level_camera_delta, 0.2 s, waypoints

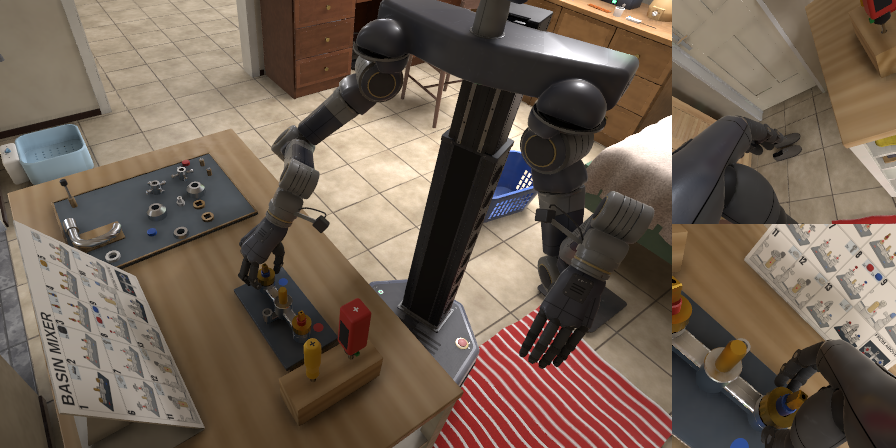R -124 786 638, 0 100 0, -72 0 -69, 41, tips 15 18 124, 23 74 125, 5 74 125, -10 43 56, -22 42 51. L 393 677 441, 0 100 0, 62 0 78, 96, tips 15 12 123, 21 -106 124, 4 -106 125, -13 -107 122, -28 -104 102. Base. Camera 1693, 3 70 72, 100 -4 0

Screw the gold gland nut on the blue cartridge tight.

R500500501500450500501t500500500i500500500m500500500r500499500l501499500 L500500500500500500500 B500500500
